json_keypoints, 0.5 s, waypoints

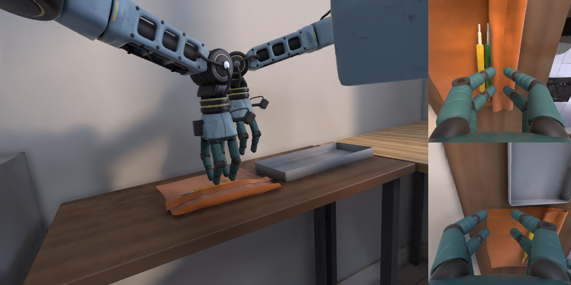R 523 -74 71, 0 0 -100, -99 16 0, 37, tips 19 -27 131, 19 26 131, -19 27 131, -19 -27 131. L 415 70 53, 2 0 -100, -99 16 -2, 11, tips 19 14 131, 19 -14 131, -19 -14 131, -19 14 131. Base. Camera -17 326 216, 85 -49 -18, -51 -85 -11
{"right": {"points": [523.1, -73.6, 191.4, 551.3, -78.0, 71.4, 495.0, -69.1, 71.4], "thumb": [18.5, -26.8, 131.2], "index": [18.6, 26.3, 131.1], "middle": [-18.6, 26.9, 131.2], "ring": [-18.6, -26.8, 131.1]}, "left": {"points": [412.8, 69.9, 172.6, 399.6, 72.1, 52.3, 430.4, 67.2, 52.9], "thumb": [18.5, 13.7, 131.2], "index": [18.6, -13.7, 131.2], "middle": [-18.6, -13.6, 131.3], "ring": [-18.6, 13.7, 131.2]}, "base": [0.0, 0.0, 0.000]}

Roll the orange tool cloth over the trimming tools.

{"right": {"points": [523.1, -73.6, 191.4, 551.4, -78.0, 71.4, 494.9, -69.1, 71.4], "thumb": [18.5, -27.6, 131.3], "index": [18.6, 26.6, 131.1], "middle": [-18.6, 26.9, 131.1], "ring": [-18.6, -26.9, 131.0]}, "left": {"points": [403.5, 71.9, 163.8, 391.8, 74.0, 43.3, 423.4, 69.0, 44.4], "thumb": [18.5, 13.6, 131.2], "index": [18.6, -14.0, 131.4], "middle": [-18.6, -13.6, 131.7], "ring": [-18.6, 13.8, 131.4]}, "base": [-0.1, -0.2, -0.001]}
